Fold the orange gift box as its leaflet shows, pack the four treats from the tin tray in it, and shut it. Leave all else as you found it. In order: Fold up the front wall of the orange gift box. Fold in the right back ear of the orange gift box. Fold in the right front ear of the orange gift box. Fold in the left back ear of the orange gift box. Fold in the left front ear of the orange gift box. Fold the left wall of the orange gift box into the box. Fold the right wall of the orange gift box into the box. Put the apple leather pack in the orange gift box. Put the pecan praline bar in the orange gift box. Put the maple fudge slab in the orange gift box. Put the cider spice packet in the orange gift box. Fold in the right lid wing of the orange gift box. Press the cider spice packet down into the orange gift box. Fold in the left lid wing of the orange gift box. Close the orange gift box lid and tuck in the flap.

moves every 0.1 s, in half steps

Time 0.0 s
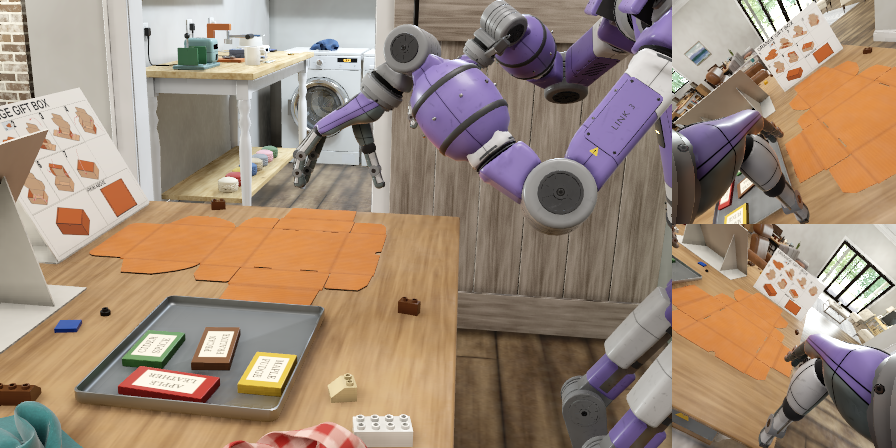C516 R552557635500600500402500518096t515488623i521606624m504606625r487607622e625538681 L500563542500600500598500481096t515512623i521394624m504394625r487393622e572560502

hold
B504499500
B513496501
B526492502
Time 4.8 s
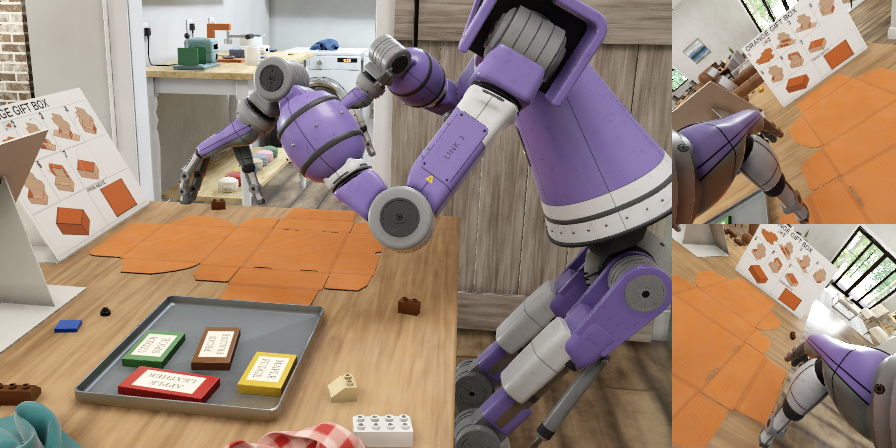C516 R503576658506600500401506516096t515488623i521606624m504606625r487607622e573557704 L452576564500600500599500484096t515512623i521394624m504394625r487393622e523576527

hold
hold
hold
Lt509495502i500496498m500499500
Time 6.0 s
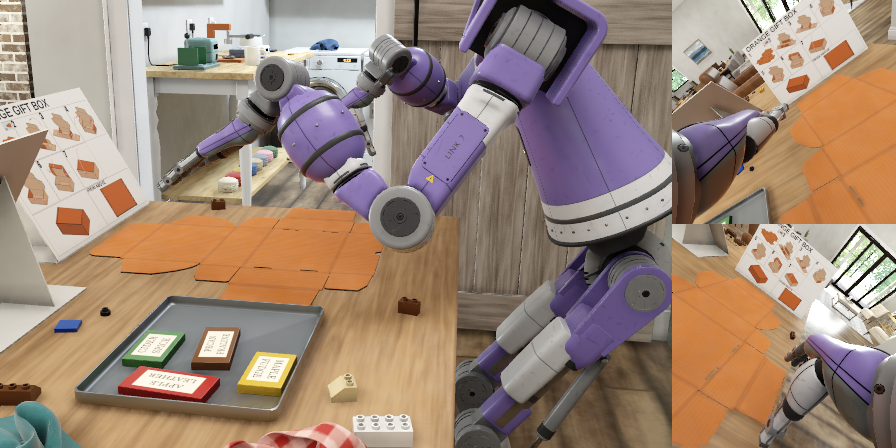C516 R504576659506600500401506516096t515488623i521606624m504606625r487607622e573556704 L452576564500600500599500484029t558398575i526360601m505348603r483358600e523576527

Rm500497500
Ri498500500m500480498r500487501 Li501497496
Ri496500500m501453483r500460494 Lr500499499
Ri495500500m502445459r502439468 Lt500500499
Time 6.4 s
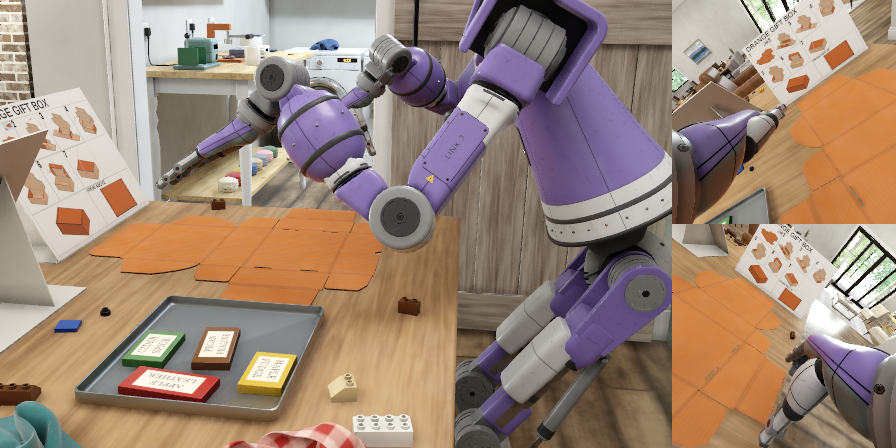C516 R504576659506600500401506516085t515488623i518605624m505569616r487577620e574556704 L452576564500600500599500484028t555397575i527360601m505347602r482355597e523576527

Rm502462454r503450451
Ri498500500m501485468r503477453
Lt500499500
Rm500499496r500500491
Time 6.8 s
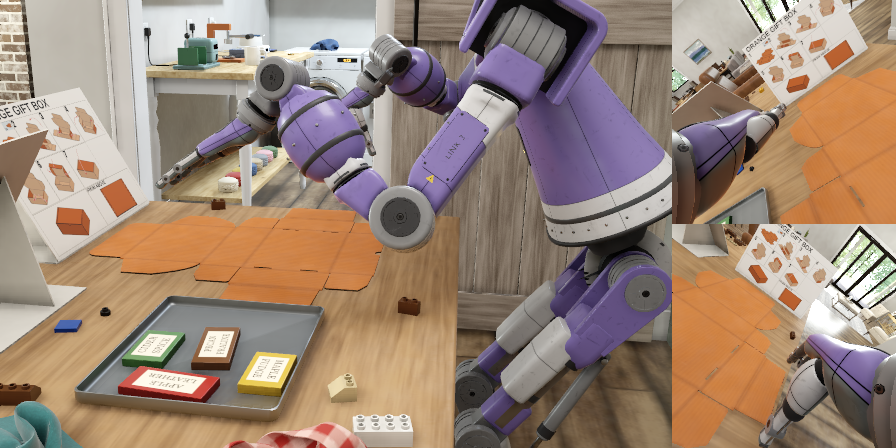C516 R504576659506600500401506516072t515488623i515605624m506543575r490540567e574556704 L452576564500600500599500484028t556396574i527360601m505347602r482355597e523576527

Rt500501500i500499500
R487504487t500506501i500493501 L503512490498520500500
R471510468500500502500t500511501i500489501 L508528475496548502500t501500500
R462516449500500504500t500514500i500486498 L507540465494562504500
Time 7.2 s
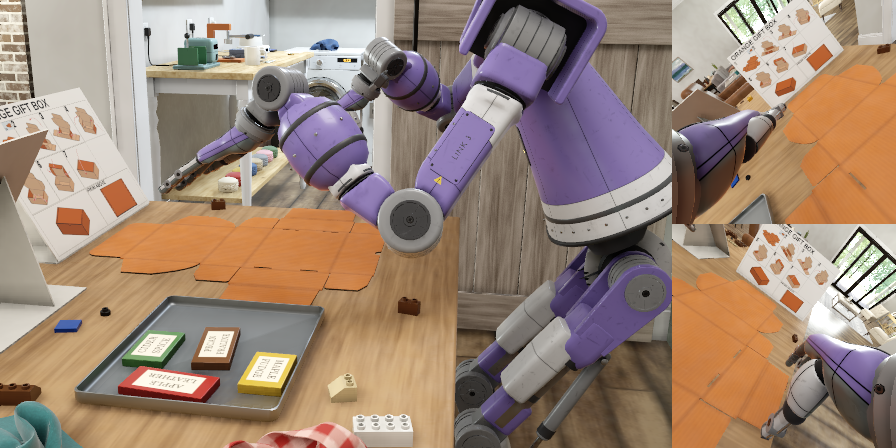C516 R500577654506600500401506516058t515496624i516596625m506543574r490540566e569559701 L453580560498600498592501462028t556396574i527360601m505347602r482355597e525576522

R463520435500500506500t500513496i500486491 L503540466494566504500
R472524426500500506500t500512489i500486484 L496540470494568502500
R486524421500500506500t500512484i500489486 L488538473496568502500t498499500
R498524416500500506500t501509487i500497493 L482538477496568502500
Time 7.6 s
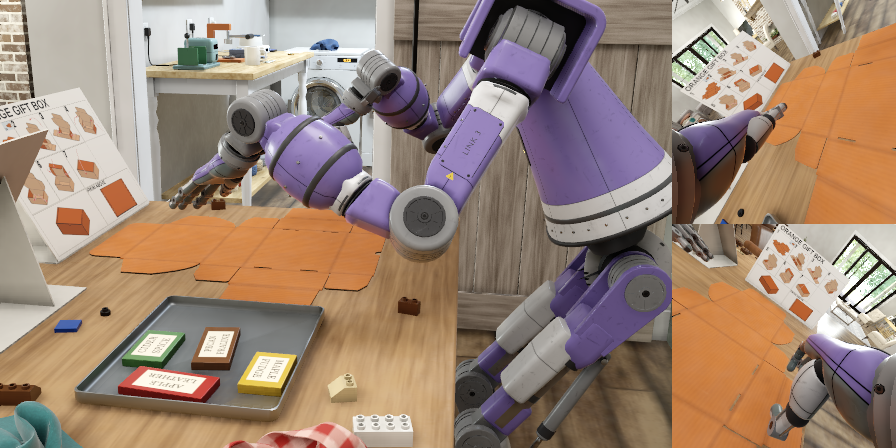C516 R494582638502600500401502516032t516514611i516577609m506543574r490540566e558568690 L451588554494600495563500422028t556396574i527360601m505347602r482355597e528573511

R508524417500500506500i500498497 L479536484496566504500e475478492
R517524414500500506500t499502500i500498500r500500499 L473536490494568504500t501500500e462476507
R524524416500500506500t499499500i500501499 L470534498494566504500
R533524413500500506500t500504499i501496499 L464536505494566504500
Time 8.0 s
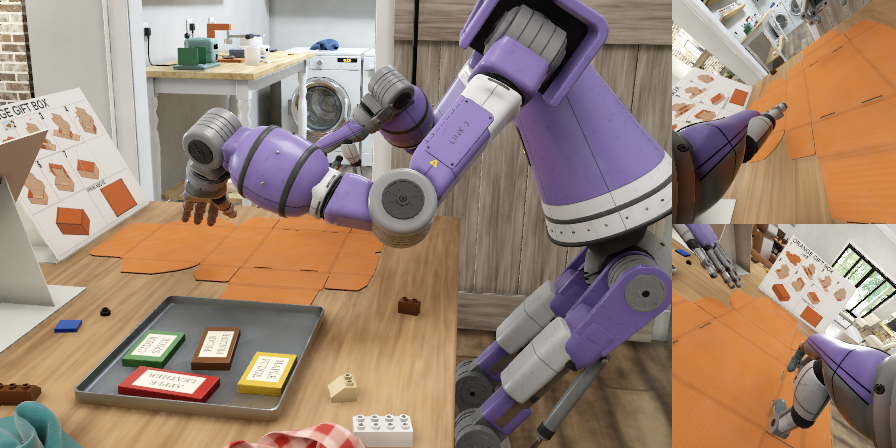C516 R497586622498600500401498516029t516516608i516576608m506543574r490540566e553575677 L446595553490599495524498403028t557396574i527360601m505347602r482355597e521567511

R545524410500500504500t501511496i501490496m500500497r500501498e491530435 L463544511494566504500t499500500
R548520422500500504500t501501499i500499500m500501500r500500501 L473558510494550504500
R544516440t500497500i499504501m500500501r500500501e523534440 L487574507496526502500t499500500
R542514451500498502500i499506502e549542432 L496572500
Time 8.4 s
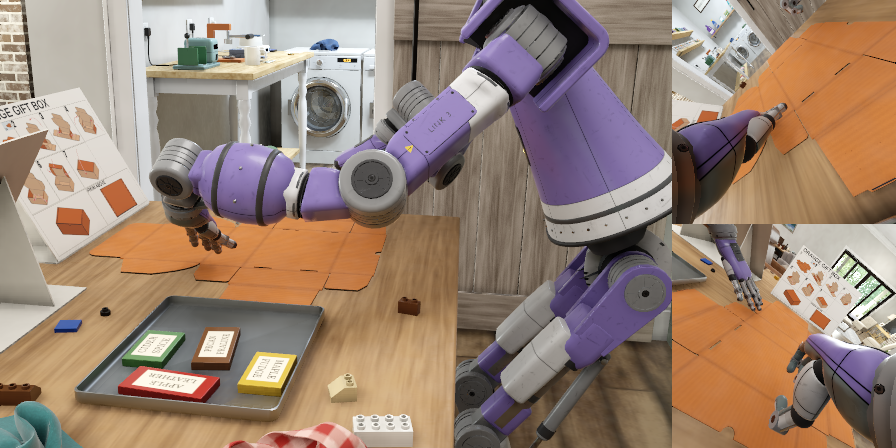C516 R508591605494600501402494516026t516519606i516575607m506544574r490540566e554582663 L440610555486599496487495401028t557397574i527360601m505347602r482355597e511562519

R542514453e555538436 L500558494500502502500
R544522446500500504500e546528444 L499544492t499499500
R549532434e536520451 L499536490t500500501m500500499
R536538449500500502500 L501534490t501500500i500499498m500502502
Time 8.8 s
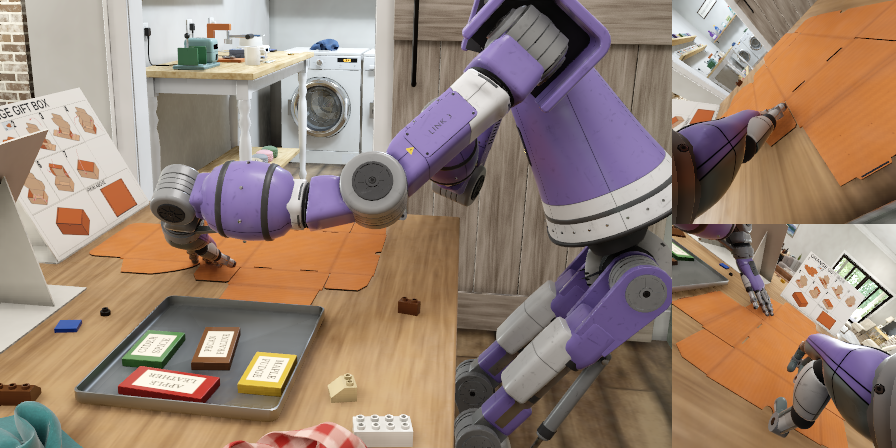C516 R517596592492600501402492516027t516518607i516576608m506543574r490540566e564589650 L440616553485599500487498401033t556396574i526355595m504343597r482355597e511563521

R516540475 L501532492i501500500
R504534494 L502528496t499500500m500506507
R500522500 Li502503503m501507509
R498510500 Li503503503m501509511r500501501
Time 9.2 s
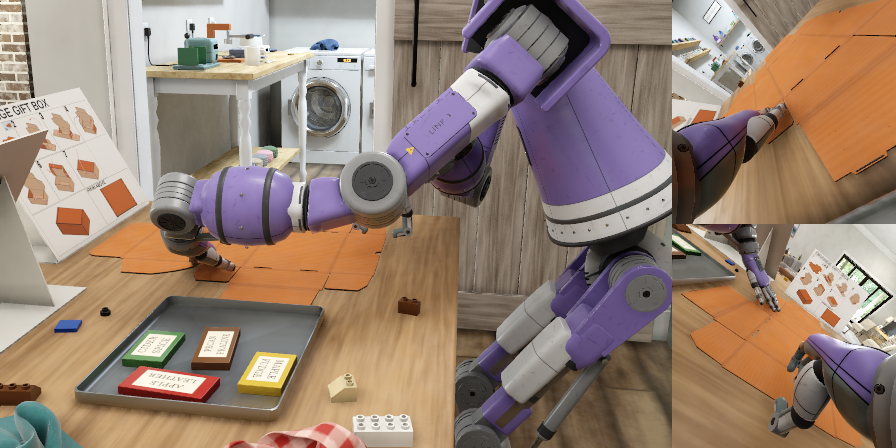C516 R519602590492600501402492516027t516518607i516576608m506543574r490540566e568590650 L440618553485599503487501401034t555396574i525352592m504341594r482354596e511563521

Li503503503m501509512
Li503504504m501510513
Li503505504m501511513r500501501
Li504504504m501510512
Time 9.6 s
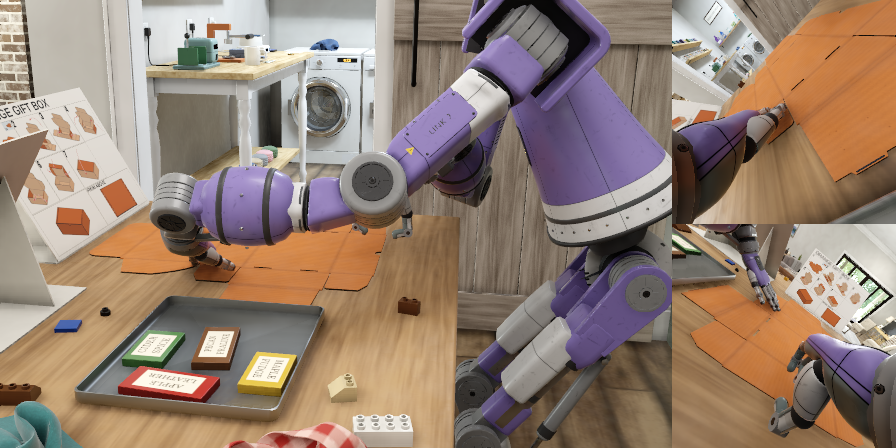C516 R519602590492600501402492516027t516518607i516576608m506543574r490540566e568590651 L440618553485599503487502401034t555396574i526353592m504342596r482355597e511563521

Li504504503m502510512r500501501
L502520496i504506506m502511513
R496502500 Li503508507m501512514
Li503507507m501513515
Li503507508m501514515
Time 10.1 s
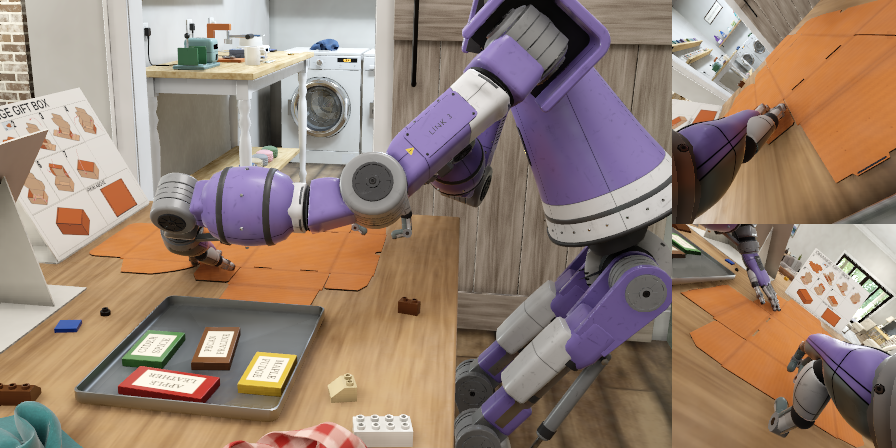C516 R518603590492600501402492516027t516518607i516576608m506543574r490540566e568590651 L440618553485599504487502401033t555396574i527354592m504342596r483355597e511563521

Lm501515516
Li503507509m501516517r499501501
Li503507509m501517517
R498500500 Li503507509m501517517
L504522498i503508509m501518517
L511524507i503508509m501517517r500499500
R498500500 L517524517m501517517
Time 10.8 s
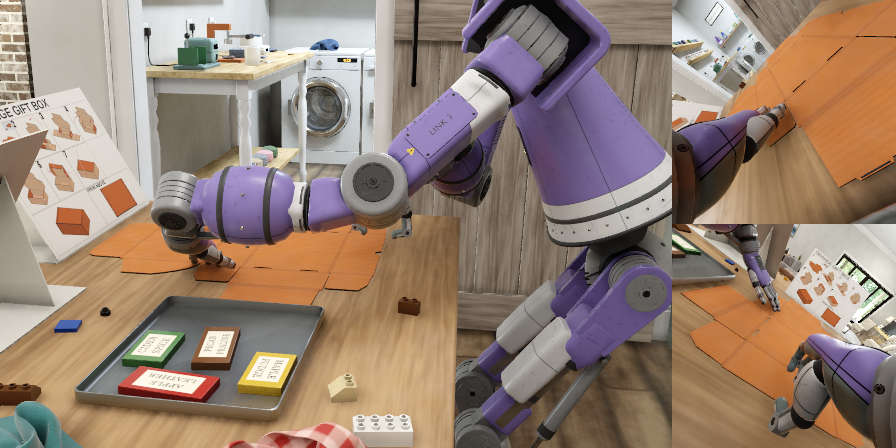C516 R518602590492600501402492516027t516518607i516576608m506543574r490540566e568590651 L440617554485599504487502401030t555396574i527356596m504345600r482355598e512564521

L522526522m501517516
L524530528i503505506m502518516
L524530528m504517516
L524530526m504517515
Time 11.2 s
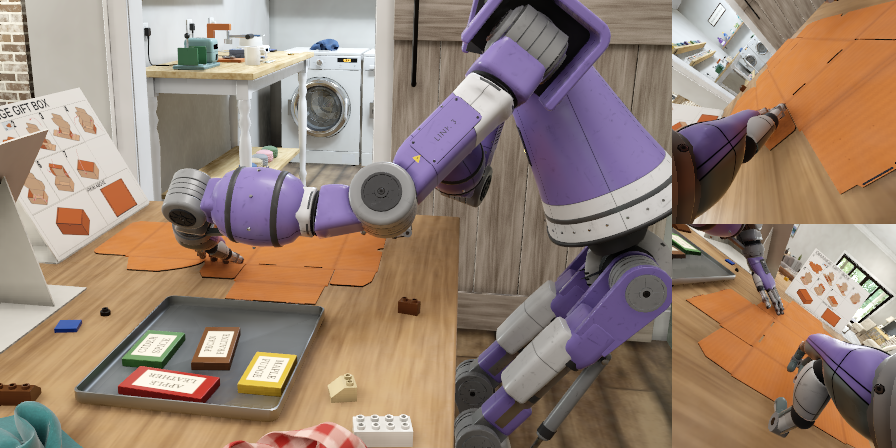C516 R519602590492600501402492516027t516518607i516576608m506543574r490540566e568590651 L443617559485599505488503401028t555396574i526358598m502348603r482355598e515567521

L522530520i504505505m505516515
L517530515i505504504m506515514
L510530503m507514513
L506530496i505503503m507513512
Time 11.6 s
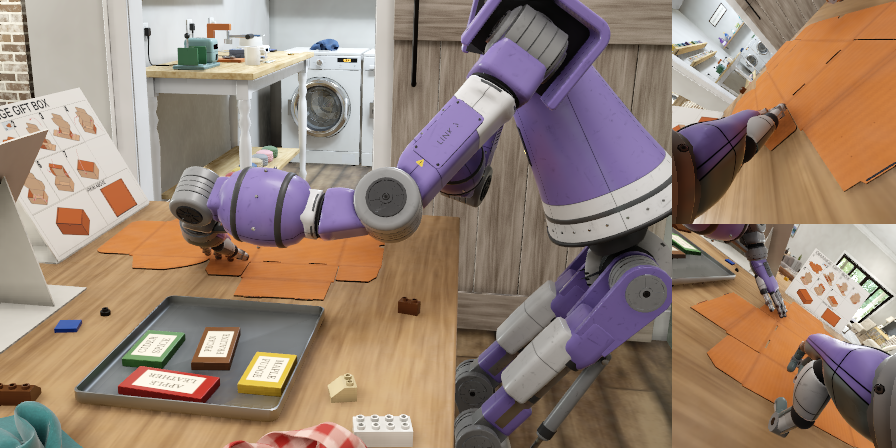C516 R519602590492600501402492516027t516518607i516576608m506543574r490540566e568590651 L445616562484599506489504401028t555396574i526358599m501349604r482355598e517568521

L504530494m508513512
L503530492i505503503m508513512
Li505503503
Lm508514513
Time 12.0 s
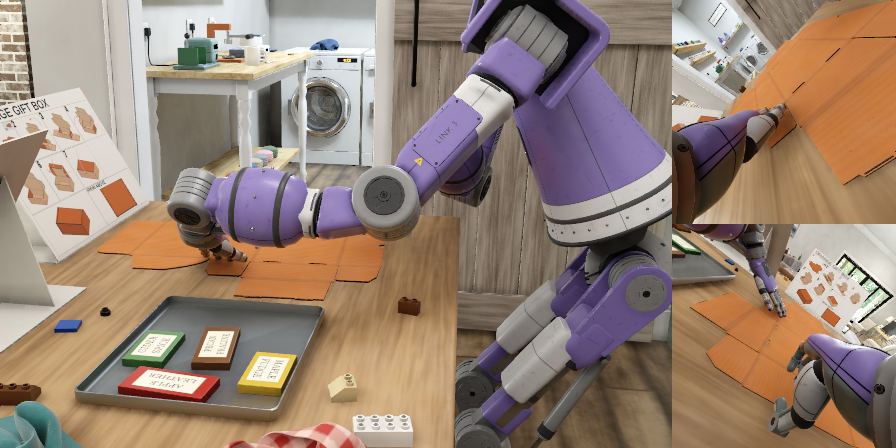C516 R519602591492600501402492516027t516518607i516576608m506543574r490540566e568590651 L444617561485599505489504401030t555396574i527356597m503346602r482355598e516568521

Li504504504
hold
R496508502 Li503505505
R491528509500494502500e525502518 L506526496m508516515
R487546515500492502500e534500529
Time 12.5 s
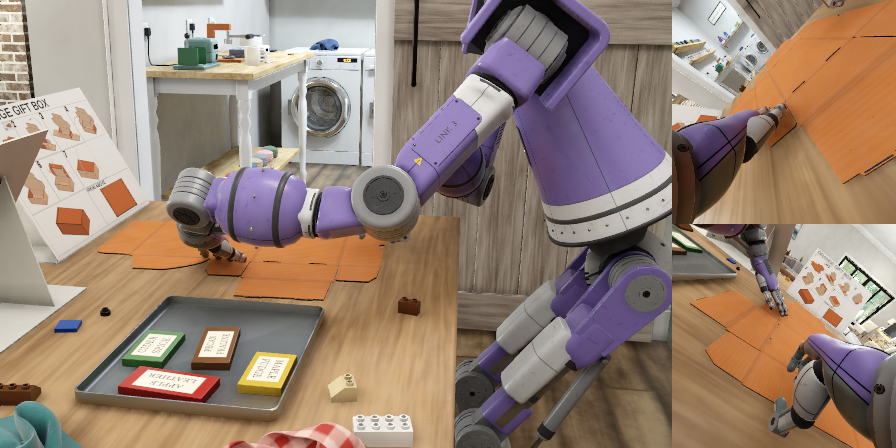C516 R517606592491600501401491514027t516518607i516576608m506543574r490540566e570590652 L444617561485599505489503401031t555396574i528356596m504345601r482355598e516568521

R487552513500494500500 Li502506506
R487546507500496500500 Lm507517515
R480528504
R476510502 Li501506506
